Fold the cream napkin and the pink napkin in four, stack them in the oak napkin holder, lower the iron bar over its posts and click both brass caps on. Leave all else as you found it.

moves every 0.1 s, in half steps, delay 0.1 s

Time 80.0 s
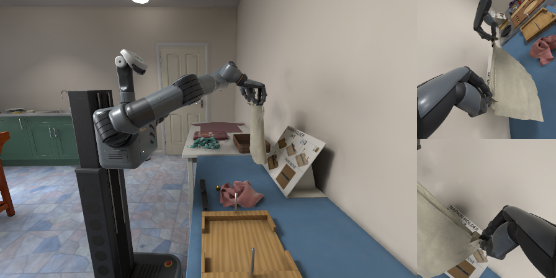C514 R566517512532595500594468511000t515534622i523545623m506545624r487548621e484499431 L565517579532595500456515589000t518457620i524444623m506457622r487452621e463509585

hold
hold
R518518509504508500500 L519518511498494498500e506500496
R535540518508518500500 L537538522496486498500e514506493
R539564524510528499500 L541560526494482498500e506516502
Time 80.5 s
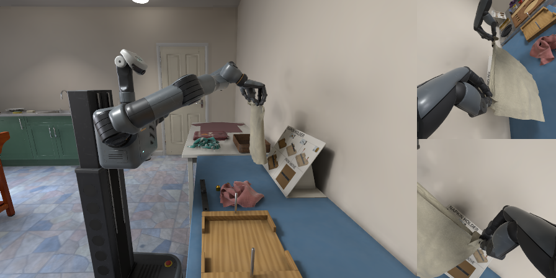C514 R568518512532595501594468509000t515534622i523545623m506545624r487548621e484500432 L567518580532595500455515588000t518457620i524444623m506457622r487452621e464509585

R531578522510532499500 L531578526492480500500
R507586516506528506500 L505588518494486506500
R482588505505520512500 L480590507499494512500
R464590496505516516500e510524493 L462588498501500516500
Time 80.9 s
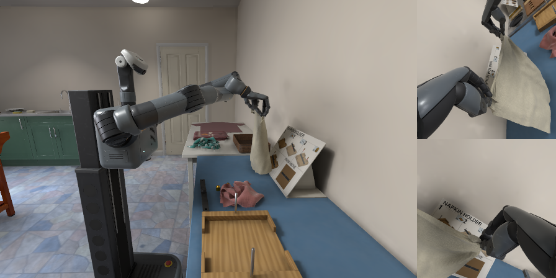C514 R574533517531595500594470487000t515534622i523545623m506545623r487548621e484509444 L573534585531595500444518581000t518457620i524444623m506457622r487452621e464513587

R456590492503514516500 L456588494501500516500
R450586495501508516500 L450588497499500514500
R444584501501504514500 L444586501499500514500
R438580503501502512500 L438580503499500512500
